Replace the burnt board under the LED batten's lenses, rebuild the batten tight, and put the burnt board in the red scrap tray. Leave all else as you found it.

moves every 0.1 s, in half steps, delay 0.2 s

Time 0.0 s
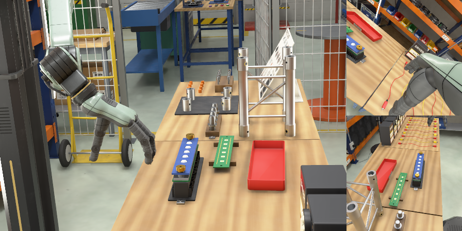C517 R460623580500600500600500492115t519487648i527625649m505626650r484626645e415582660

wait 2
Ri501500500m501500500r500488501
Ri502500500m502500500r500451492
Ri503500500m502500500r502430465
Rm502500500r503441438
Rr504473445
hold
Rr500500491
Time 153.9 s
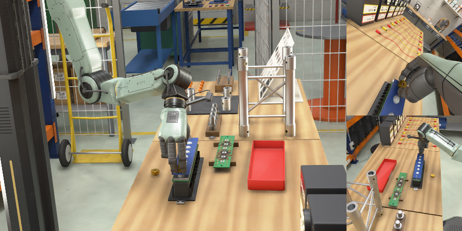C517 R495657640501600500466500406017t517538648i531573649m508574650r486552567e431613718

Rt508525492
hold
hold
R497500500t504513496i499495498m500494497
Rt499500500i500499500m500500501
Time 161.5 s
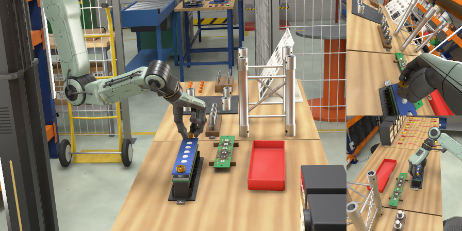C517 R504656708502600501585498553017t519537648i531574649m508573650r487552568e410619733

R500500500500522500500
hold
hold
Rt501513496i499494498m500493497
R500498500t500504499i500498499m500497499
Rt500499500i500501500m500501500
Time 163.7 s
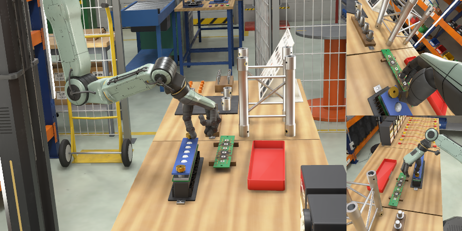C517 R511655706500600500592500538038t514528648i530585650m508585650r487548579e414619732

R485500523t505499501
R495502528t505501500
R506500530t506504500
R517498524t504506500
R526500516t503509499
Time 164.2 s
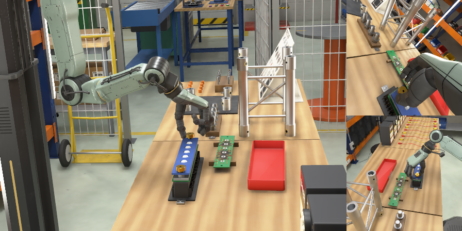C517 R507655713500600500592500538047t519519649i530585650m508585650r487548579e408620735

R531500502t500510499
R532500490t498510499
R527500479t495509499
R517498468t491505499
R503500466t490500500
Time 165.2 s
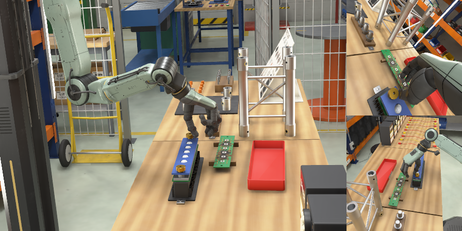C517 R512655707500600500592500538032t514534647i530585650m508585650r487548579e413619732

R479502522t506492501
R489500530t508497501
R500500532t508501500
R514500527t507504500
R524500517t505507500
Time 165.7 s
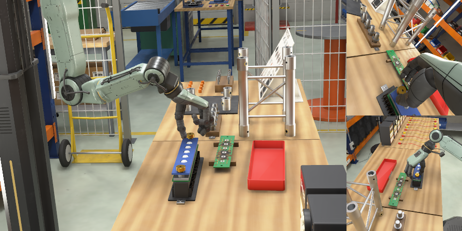C517 R507655712500600500592500538047t518519649i530585650m508585650r487548579e408620735

R530500508t502509499
R533500494t499511499
R529500482t496510499
R519498472t492508499
R509500464t489504499
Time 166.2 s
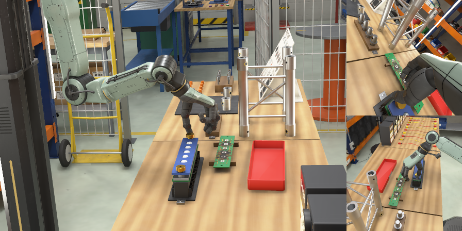C517 R513655714499600501593500538038t529528649i530585650m508585650r487548579e413619733

R493500466t489499500
R480500472t492495500
R472500485t495492501
R471502494t498490502
R480502499t501489502
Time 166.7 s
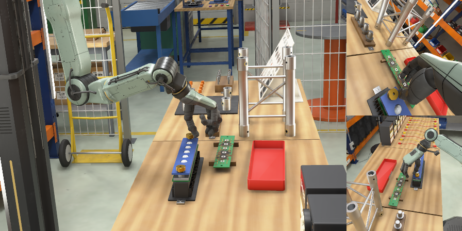C517 R512655707500600500592500538031t514535647i530585650m508585650r487548579e414619732

Rt504490502
Rt506493501
Rt507497501
R498500501t505500500
R491502509t504502500
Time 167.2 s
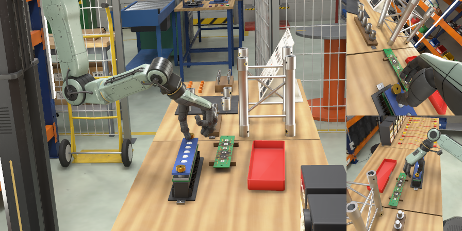C517 R509655707500600500592500538044t517522649i530585650m508585650r487548579e412619733

R484504516t504503500
R489502525t504505500
R498502531
R510500527t502507499
R519500521t501508499
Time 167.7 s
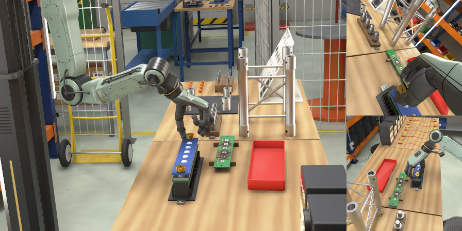C517 R507656711500600500592500538044t521521649i530585650m508585650r487548579e408620735

R528500512t500509499
R531498502t498509499
R529498489t496508499
R524500478t494505499
R514500471t492501499
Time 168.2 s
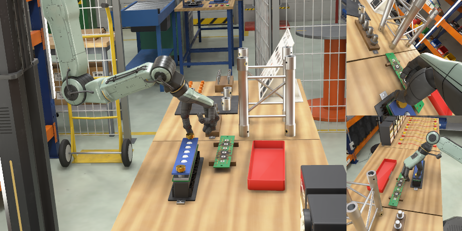C517 R513656714499600500592500538035t526531648i530585650m508585650r487548579e412619734

R502500469t492497500
R491500470t494494500
R481502477t496492501
R474502487t498490501
R470502496t500489502
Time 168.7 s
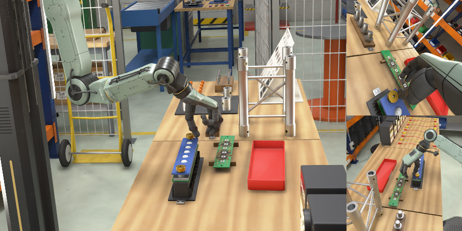C517 R513656707500600500592500538031t516535647i530585650m508585650r487548579e414619732

R471502508t502490502
R474502519t505492502
R484500526t507496501
R496502530t507500500
R510500527t504503500
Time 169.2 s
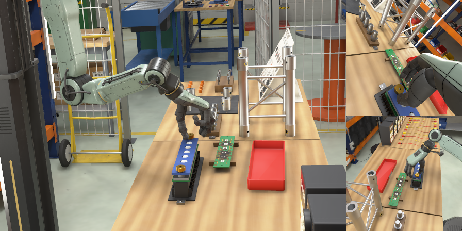C517 R507656709500600500592500538045t516521649i530585650m508585650r487548579e410620734

R519500521t503506500
R525500511t501507500
R530500501t499509499
R529500489t497510499
R525500480t494509499
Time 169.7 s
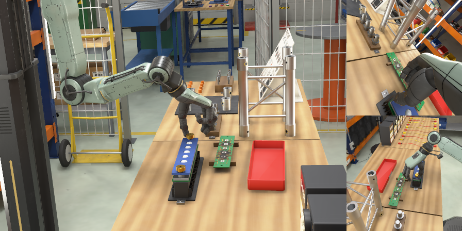C517 R511656715499600500592500538044t526522650i530585650m508585650r487548579e411619735

R517500468t490507499
R506500464t488502499
R490500468t490497499
R480500475t493494500
R474500487t497493501
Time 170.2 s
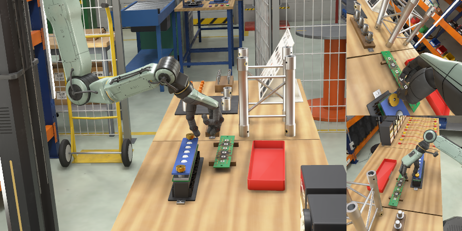C517 R514656708500600500593500538031t518535647i530585650m508585650r487548579e415619732

R469500498t500493501
R462502505t502494501
R457504509t504495501
R470502506t505498501
Rt504501501
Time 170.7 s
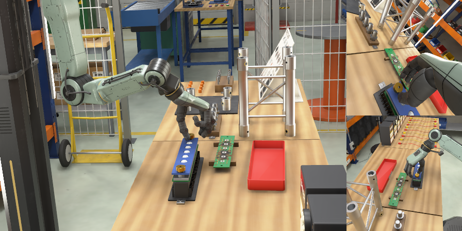C517 R505656707500600500592500538040t515526648i530585650m508585650r487548579e408620735

hold
Rt502502500
hold
hold
Rt500504500i500495500m500496500
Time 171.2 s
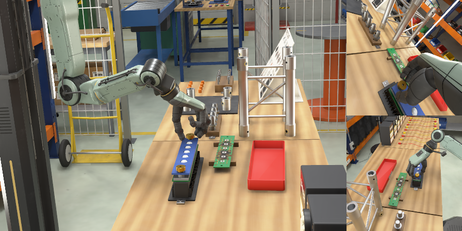C517 R504656708500600500592500538039t519527649i530585650m508585650r487548579e407620735

Rt500508500i500492500m500493500
Rt500511500i500489500m500490500
Rt500510500i500493500m500494500
Rt500499500i500494500m500494500
Rt500505498i500497499m500498499
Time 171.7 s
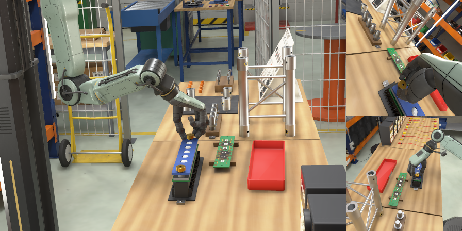C517 R504656708500600500592500538022t520535649i531575651m508576650r487548579e407620735

Rt501515495i499492497m500494497r500500497
Rt502525492i498489496m500490495r500500496
R500500500500516500500t502526491i498488496m500490495
R500500500500542500500t502526492i498488496m499489496r500500497
R500498500499560498500r500500497
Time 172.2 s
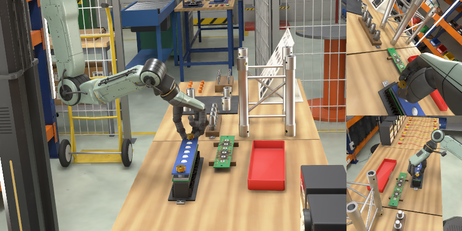C517 R504656708500600500593500537018t520536648i531573650m508574649r487549576e407620735

R502498499499564498500m499489495r500500497
R502500499500560500500i498488496r500501497
R502500499500558500500t504525492r500501497
R502500499499558498500
R502498499499556498500r500501497
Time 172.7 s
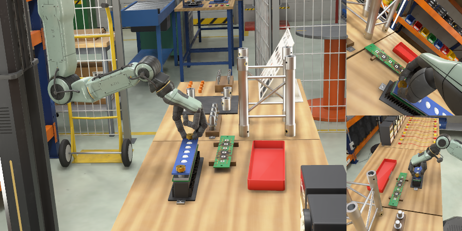C517 R504656708500600501597500478017t519537648i531573650m507574649r487549571e396620741

R502498499500556500500
R502500499500558500500
R502500499498560501500r500502499
R502500499500560503500
R502500499501566502500
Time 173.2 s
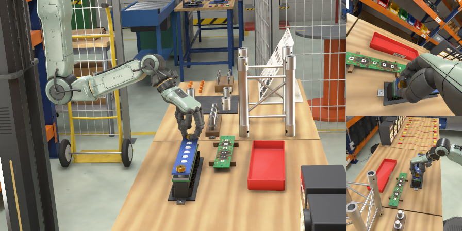C517 R504656708500600500571500430017t518537648i531572650m507573649r487551568e397620740

R502500499500572500500t506525492
R502500499500576500500
R500500497501582502500
R500498497501566504500t508525492
R502498499501532504500
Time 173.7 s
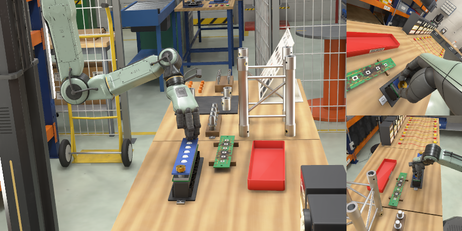C517 R504656708502600500510500401016t517537648i531572650m507574649r487552568e412619739

R499498498501510502500
hold
Rt510525492
R499500498t505513497i499494498m500494498
Rt499500500i500499500m500499500
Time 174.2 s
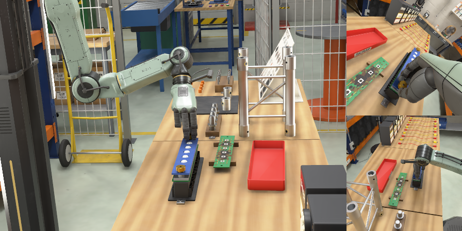C517 R504656708501600500496500400016t517537648i531571650m507574649r487552568e417619739

Rt499500500i500501500m500501500
Rt500500499
Rt500500499i499501500m500501500
Ri500501500m500501500
R500492500t501496500i500506500m500506500r500500501
R500480500t502492500i500512499m500511500r500498505
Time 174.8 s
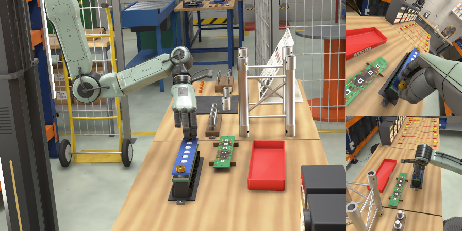C517 R504656708500600500495500400021t516534648i531573650m507575649r487552568e417619739

R504472502500492500500t503489500i499514499m500512500r500499506
R516472506500476500500t502490500i499512500m501511500r500499506
R529478509500460500500t501490500i500510500m501510500r500499506
R536490513500448500500t500490501i500510501m500510501r500498505
R542498514499440498500t500491500i500509500m500509500r500498504
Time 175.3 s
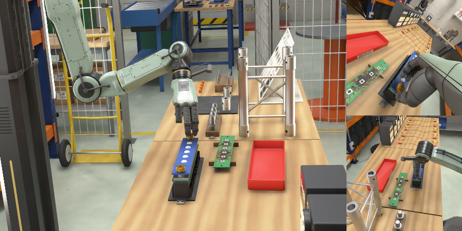C517 R507650708500600500508500400048t519523648i530589649m508590649r487551574e418619739

R545500515500436497500
R545498515500436497500i500503500m500502500
R543500516500438497500
R543502516499438496500
R543504516498438497500
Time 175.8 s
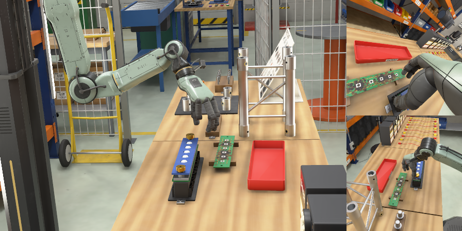C517 R518649712500600500561500421068t519513648i531600650m508600650r487548579e415619738

R545512515499438498500
R545522515500438497500
R538534512500444497500
R529548509500458497500
R517558507500476497500
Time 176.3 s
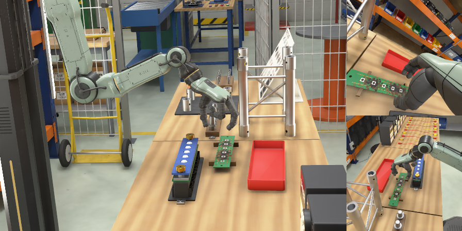C517 R530653717501600499595498468069t519513648i531600650m508600650r487548579e418619736

R507558503500490497500
R501554502
R500548500
R498536501
hold
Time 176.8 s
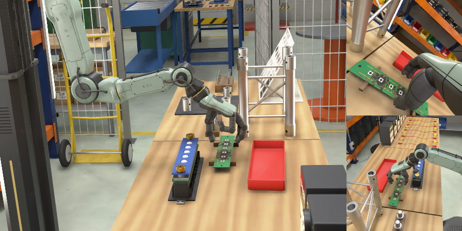C517 R534668718503600499599497484069t519513648i531600650m508600650r487548579e418619736

R500504500
R500500500
hold
R500508500t500505500i500496500m500496500
R500524500t500508500i500493500m500493500
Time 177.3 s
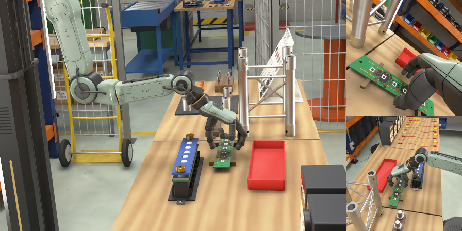C517 R534671718503600499599497484069t519513648i531600650m508600650r487548579e417619736

R500526500t500511500i500490500m500490500
R498514501t500511500i500489500m500489500
Rt500498500i500493500m500494500
Rt501504500i500499500m500499499r500500499
R500498500t502516497i499496498m500495497r500500497
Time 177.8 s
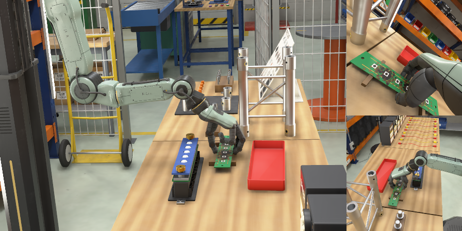C517 R534675718503600500599497484049t519522649i531590650m508590650r487548579e417619736

R500492500t503528494i499492498m500491496r500500496
R502474499i499490498m500490497
R503452498t502526494i499485498m499485497r500500497
R514444485r500500497
R532450465501500502500t501526494r500500497
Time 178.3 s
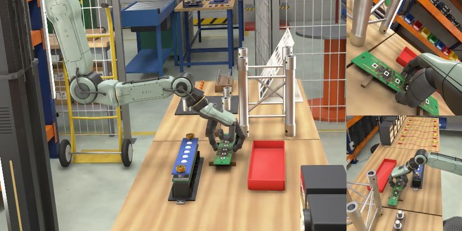C517 R534672718503600499599497484047t520525648i531590650m508590649r487548575e417619736

R549468445r500501497
R560488433500502503500m500487496r500501497
R563500430
R563500430r500501497
R563500430500502500500
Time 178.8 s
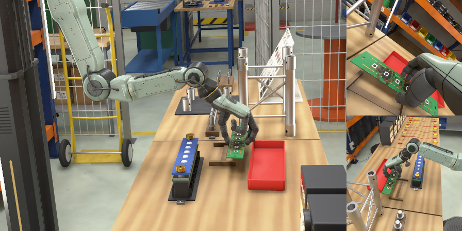C517 R547663703501600500599499483046t519524648i531589650m508589650r487549570e434614729

R565500429
R560500436500500500500i499487497r500502499
R546500448500500500500
R530500466
R512498486
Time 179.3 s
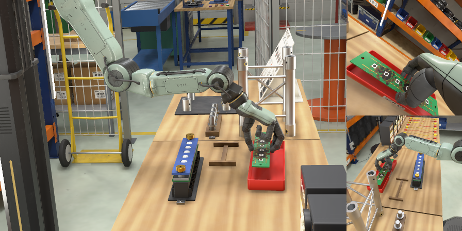C517 R563664685500600501598501482046t519524648i531589650m508589650r487552567e453604718

hold
hold
hold
R501512502498502497500
R500524503495504493500
